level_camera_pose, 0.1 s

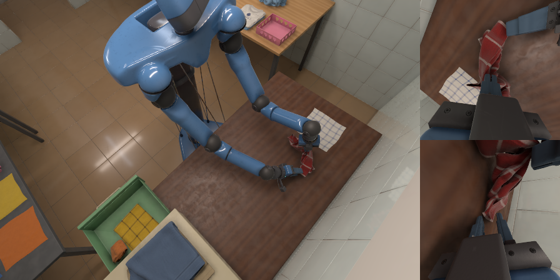R 391 1200 345, 85 50 14, 49 -87 8, 30. L 436 1121 453, 21 98 -4, -96 21 18, 3. Base. Camera 1232, -8 90 42, 100 8 0
R598800336585550514549413508030 L609780363521598496404521518003 B500500500

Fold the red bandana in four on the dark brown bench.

R600800337 L609780363521598496404521518005
